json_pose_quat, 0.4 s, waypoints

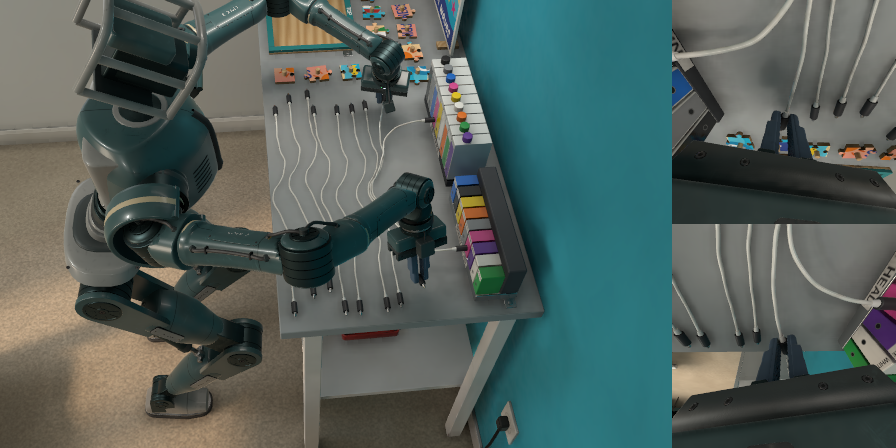R 556 -243 53, 11 -33 -94, 95 31 0, 11. L 560 277 42, 9 33 -94, -96 27 0, 11. Base. Camera 260 -1014 1348, 9 57 -81, 99 -11 3
{"right": {"position": [0.556, -0.243, 0.053], "rotation": [0.143, 0.580, 0.795, -0.105], "gripper": 0.011}, "left": {"position": [0.560, 0.277, 0.042], "rotation": [0.137, -0.597, 0.784, 0.104], "gripper": 0.011}, "base": [0.000, 0.000, 0.000]}

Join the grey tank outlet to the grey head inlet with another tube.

{"right": {"position": [0.568, -0.209, 0.072], "rotation": [0.158, 0.411, 0.895, -0.076], "gripper": 0.000}, "left": {"position": [0.571, 0.267, 0.068], "rotation": [0.158, -0.418, 0.892, 0.073], "gripper": 0.000}}
